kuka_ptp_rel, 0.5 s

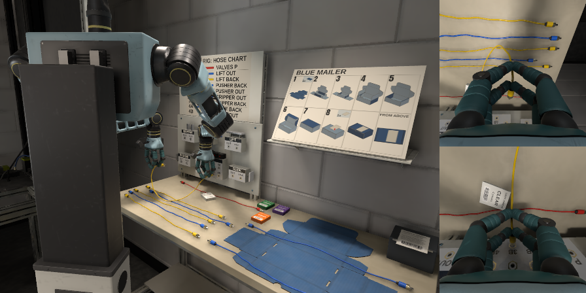R joints 42 22 -47 55 43 -79 -33, 543 -231 100, 0 0 -100, 58 81 0, 0, tips 19 -6 129, 19 4 129, -19 6 129, -19 -8 130. L joints 34 -1 -49 75 24 -99 -77, 455 -5 166, 1 1 -100, 57 82 1, 0, tips 19 5 131, 19 -5 132, -19 -9 130, -19 3 128. Torso joints 934. Base. Camera -730 -427 520, 97 10 -21, 10 -99 2

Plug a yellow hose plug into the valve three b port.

R: PTP_REL {A1 0.62, A2 -0.53, A3 0.08, A4 -1.64, A5 0.20, A6 0.27, A7 -0.81}
R: SET_thumb({thumb_x 0.0, thumb_y -1.8, thumb_z 0.9})
R: SET_index({index_x 0.0, index_y 2.3, index_z 1.7})
R: SET_middle({middle_x 0.0, middle_y 2.3, middle_z 1.6})
R: SET_ring({ring_x 0.0, ring_y -2.3, ring_z 1.6})
L: PTP_REL {A1 0.08, A2 -0.06, A3 0.02, A4 -0.20, A5 0.02, A6 0.07, A7 -0.06}
L: GRIP(0.2)
